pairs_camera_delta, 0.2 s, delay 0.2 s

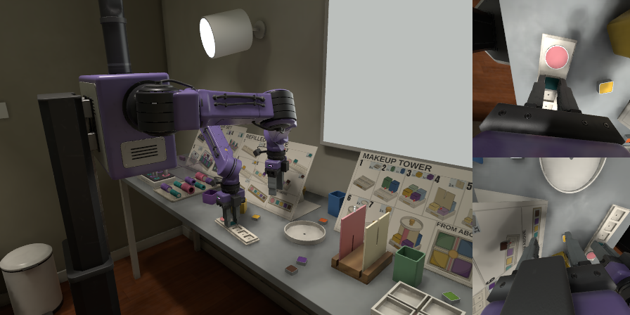R 151 120 1183, 4 96 28, -51 26 -82, 54. L -16 235 1143, 4 96 28, 84 -18 52, 27. Base. Camera 570, -4 -96 -28

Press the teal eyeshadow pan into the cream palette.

R: position x=+0 y=+0 z=+0 | L: position x=+0 y=+6 z=+2 grip=+17
